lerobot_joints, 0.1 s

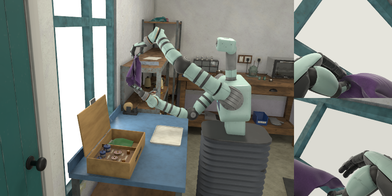R joints 46 -11 8 77 155 -13 -53, 668 -55 352, 45 70 56, 76 -63 17, 39, tips 13 13 104, 18 65 105, 4 65 105. L joints 124 28 -61 48 96 -98 66, 633 1 547, 27 3 -96, -95 16 -27, 0, tips 12 -37 102, 16 -48 104, 4 -46 104. Torso joints 250. Base. Camera 290 1589 758, 16 -95 -28, -98 -17 3
{"right_j1.pos": 45.7, "right_j2.pos": -10.6, "right_j3.pos": 8.1, "right_j4.pos": 77.1, "right_j5.pos": 154.7, "right_j6.pos": -13.1, "right_j7.pos": -53.2, "right_grip.pos": 49, "right_thumb_x.pos": 12.7, "right_thumb_y.pos": 13.4, "right_thumb_z.pos": 104.5, "right_index_x.pos": 17.8, "right_index_y.pos": 65.3, "right_index_z.pos": 105.3, "right_middle_x.pos": 3.5, "right_middle_y.pos": 65.3, "right_middle_z.pos": 105.3, "left_j1.pos": 124.3, "left_j2.pos": 27.8, "left_j3.pos": -60.9, "left_j4.pos": 47.8, "left_j5.pos": 95.7, "left_j6.pos": -97.8, "left_j7.pos": 66.1, "left_grip.pos": 0, "left_thumb_x.pos": 12.5, "left_thumb_y.pos": -37.3, "left_thumb_z.pos": 102.5, "left_index_x.pos": 16.3, "left_index_y.pos": -48.0, "left_index_z.pos": 104.5, "left_middle_x.pos": 3.7, "left_middle_y.pos": -46.4, "left_middle_z.pos": 103.9, "t1.pos": 250.2, "forward.pos": 0.0, "left.pos": 0.0, "turn_left.pos": 0.0}

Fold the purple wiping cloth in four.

{"right_j1.pos": 46.9, "right_j2.pos": -10.9, "right_j3.pos": 8.3, "right_j4.pos": 76.1, "right_j5.pos": 156.1, "right_j6.pos": -12.7, "right_j7.pos": -55.2, "right_grip.pos": 49, "right_thumb_x.pos": 12.8, "right_thumb_y.pos": 13.2, "right_thumb_z.pos": 104.5, "right_index_x.pos": 17.8, "right_index_y.pos": 65.3, "right_index_z.pos": 105.3, "right_middle_x.pos": 3.5, "right_middle_y.pos": 64.7, "right_middle_z.pos": 105.3, "left_j1.pos": 124.4, "left_j2.pos": 27.8, "left_j3.pos": -60.8, "left_j4.pos": 47.7, "left_j5.pos": 95.7, "left_j6.pos": -97.9, "left_j7.pos": 66.1, "left_grip.pos": 0, "left_thumb_x.pos": 15.0, "left_thumb_y.pos": -55.3, "left_thumb_z.pos": 93.5, "left_index_x.pos": 16.5, "left_index_y.pos": -34.2, "left_index_z.pos": 98.5, "left_middle_x.pos": 3.4, "left_middle_y.pos": -41.9, "left_middle_z.pos": 101.6, "t1.pos": 249.8, "forward.pos": 0.0, "left.pos": 0.1, "turn_left.pos": 0.0}
